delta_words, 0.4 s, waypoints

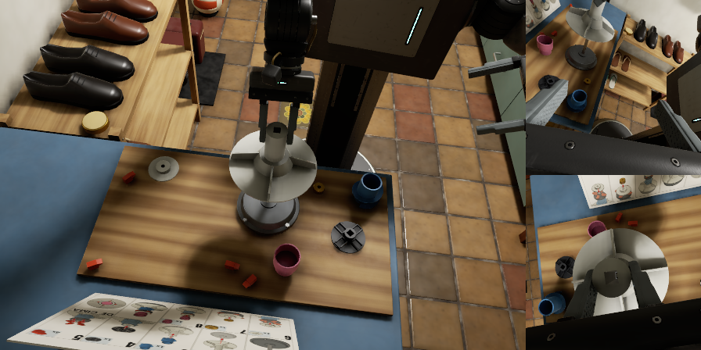R 53 616 491, -4 87 -50, -100 0 7, 40. L 428 561 545, -86 49 14, 4 -22 97, 110. Base. Camera 1743, 4 84 55, 100 -5 0

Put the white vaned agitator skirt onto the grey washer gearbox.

R down 8 away 1 tipaway 0 close 10 L right 0
